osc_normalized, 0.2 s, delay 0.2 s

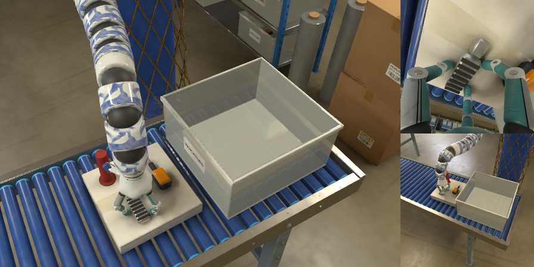R 803 -451 868, 0 0 -100, 0 100 0, 63, tips 0 -40 147, 34 20 146, -34 20 146. Camera 1404 -637 1818, -57 37 -73, 53 85 1

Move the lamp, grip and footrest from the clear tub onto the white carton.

[0.003, 0.001, 0.258, 0.000, 0.000, 0.000, -0.10, 0.000, 0.000, 0.000, 0.000, 0.000, 0.000, 0.000, 0.000, 0.000]
